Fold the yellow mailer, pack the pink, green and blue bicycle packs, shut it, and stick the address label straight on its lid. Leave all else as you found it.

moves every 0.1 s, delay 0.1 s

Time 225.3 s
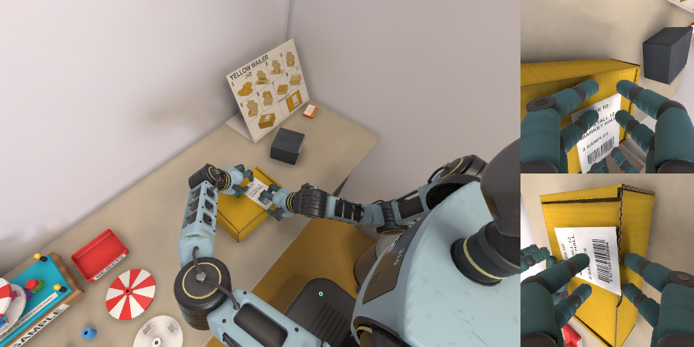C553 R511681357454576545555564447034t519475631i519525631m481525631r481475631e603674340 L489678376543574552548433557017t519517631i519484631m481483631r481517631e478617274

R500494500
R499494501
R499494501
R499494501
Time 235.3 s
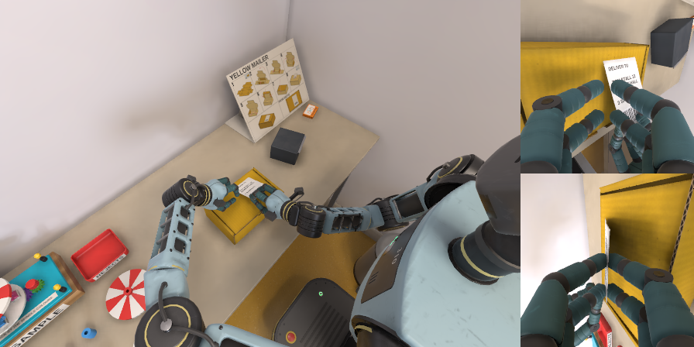C553 R501673357438549562535587467000t519494631i519506632m481504630r481493630e604673342 L479671358545574550550433555006t519511631i519489631m481489631r481511631e470612257

R501511499487500486500 L514501515500502500500
R500511500488500487500 L526503528500504500500
R500507501491500491500 L532504534500504500500
L531505532500503500500
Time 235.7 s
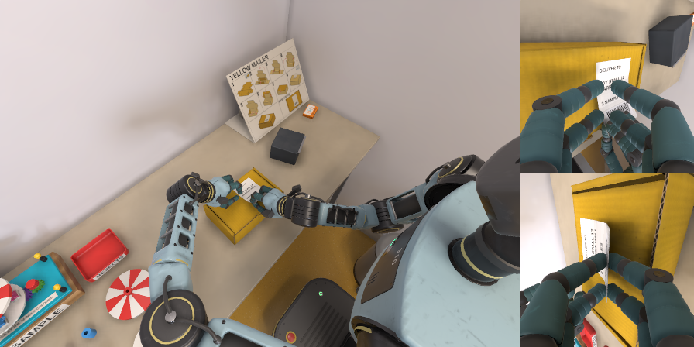C553 R501677357447567553548575454000t519494631i519506632m481504630r481493630e599673340 L482671362546574549551433554006t519511631i519489631m481489631r481511631e471613262

L525508525
L520512519
L513515511
L507516505
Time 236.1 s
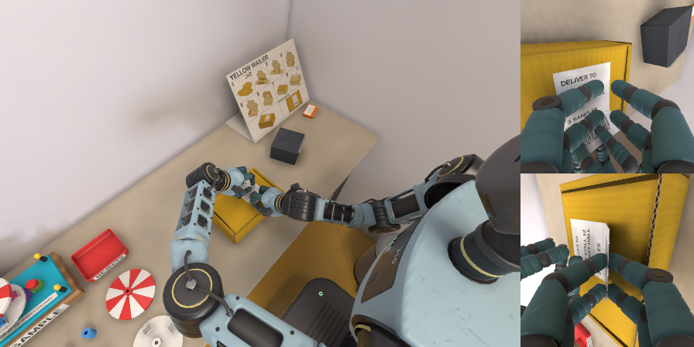C553 R501678357450571550551571451000t519494631i519506632m481504630r481493630e597672340 L492674371547574547552433553006t519511631i519489631m481489631r481511631e476615272

R501500499 L503516501
L501515500
L501510499
hold
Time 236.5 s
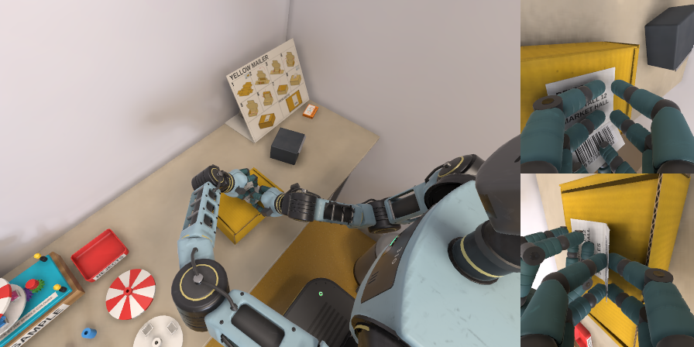C553 R501678357450571550551571451000t519494631i519506632m481504630r481493630e597672340 L493679373547574547552433553005t519511631i519490630m481490630r481511631e478618273

L502505500i500494503m500494503
L502503500i500492503m500492503
L502497500500501500500i500491504m500491504
L501491499i500489504m500489504e499492501
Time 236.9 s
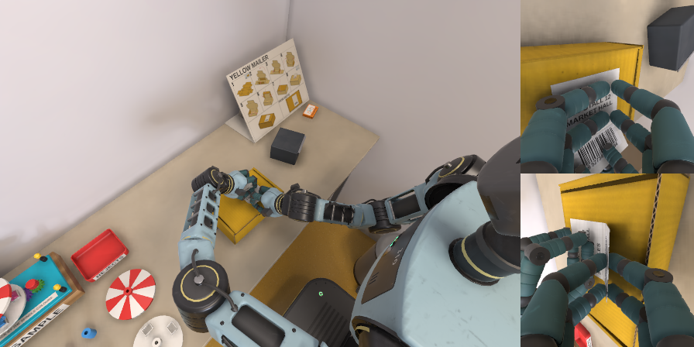C553 R501678357450571550551571451000t519494631i519506632m481504630r481492630e597672340 L493680373547574548552433553000t519511631i519495628m481495628r481511631e478619273

L497490495i500489504m500489504e497491496
L492492490i500491503m500491503
L490498488i500495502m500496501
L492504490i500500501m500499500
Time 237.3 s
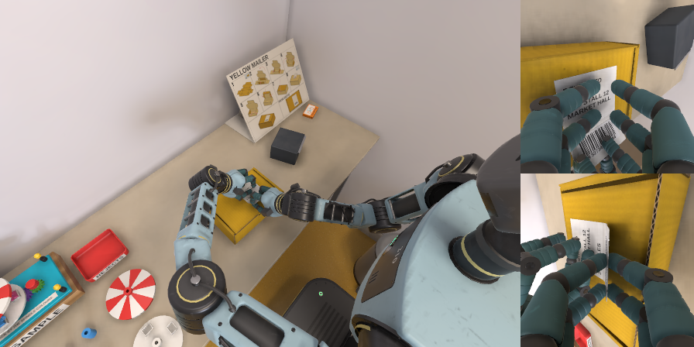C553 R501678357450571550551571451000t519494631i519506632m481504630r481493630e597672340 L492678372547574547552433553010t519511631i519485632m481485632r481511631e477616272

R501499500 L495509493i500502500m500503499
L498513497i500501500m500503499
L500511498
hold
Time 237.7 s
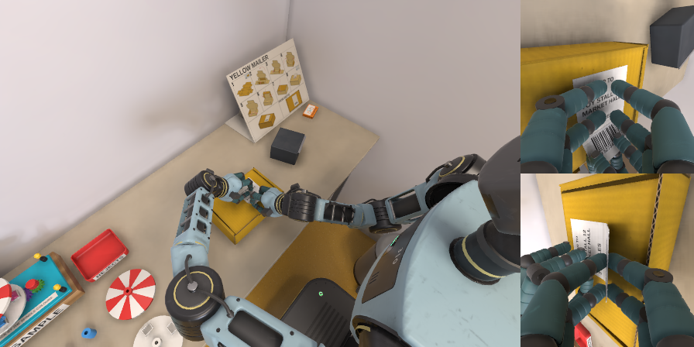C553 R501678357450571550551571451000t519494631i519506632m481504630r481493630e597672340 L489680369548574548552433552002t519511631i519493630m481493629r481511631e476618270

Li500492503m500494503
Li500490503m500492503
Li500488504m500491504
Li500487504m500489505
Li500485505m500488505
Li500484505m500487505
Li500483505m500486505
Li500482505m500485505
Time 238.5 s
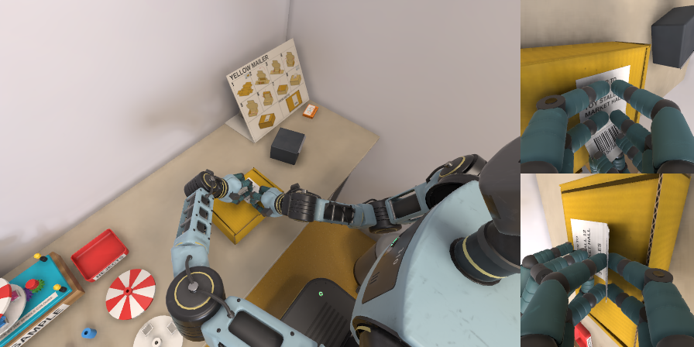C553 R501678357450571550551571451000t519494631i519506632m481504630r481493630e597672340 L489680369548574547552433552001t519511631i519494629m481494629r481511631e476618270

Li500482505m500484505
R501499500500500499500t500508497i500489495m500491496r500511495 Li500481505m500484505
R500498501498499498500t500503499i500496499m500497499r500504499 Li500480505m500483506
R500496501495498496500t500499500i500501500m500501500r500499500 Lm500483506
R500496501493497493500t500497500i500503500m500503500r500497500 Li500479506m500482506
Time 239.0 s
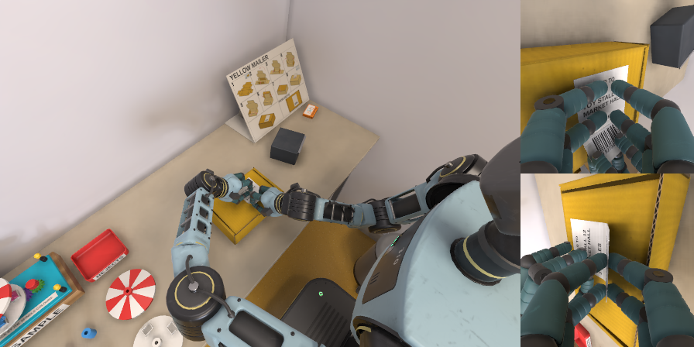C553 R501678357451572549552569450000t519494631i519506632m481505631r481492631e597672340 L489680369548574548552433552003t519511631i519492629m481492630r481511631e476618271

R500497501492497492500t500495499i500505499m500505499r500495499
R500498500492497491500t500494500i500508499m500507500r500493500 Li500479505m500481505
R500498500492498491500i500506498r500496500e483496497 Li500479505m500481505
R502498498492497490500i500504498r500499501 Li500478505
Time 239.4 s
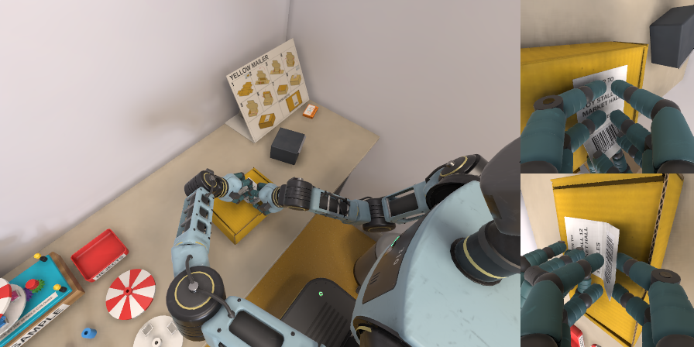C553 R501677357455579541559561447007t519489631i519512632m481510631r481487630e592670340 L489679369548574548552433552004t519511631i519491630m481492630r481511631e476618271

R503498497492497490500i500502498 Lm500480505
R505498495492496491500r500501500 Li500477505
R505498494493496491500 Lm500479505
R505498495495497494500i500502499 Li500476506
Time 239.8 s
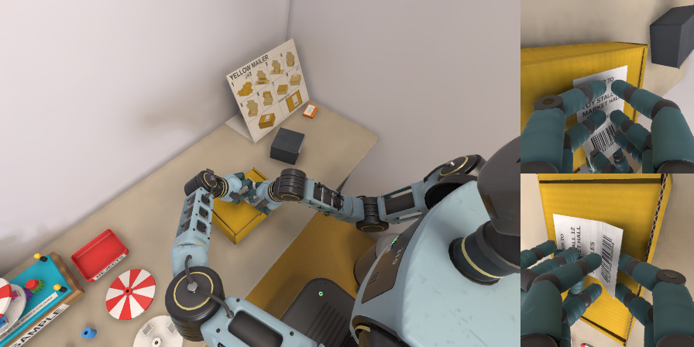C553 R501678356464588530568547444010t519487631i519514631m481513631r481486631e587669340 L489679369548574548552433552004t519511631i519491630m481491630r481511631e476618270

Ri500502499 Lm500478505
Li500476506
Li500475505m500478505
Li500475505m500478505
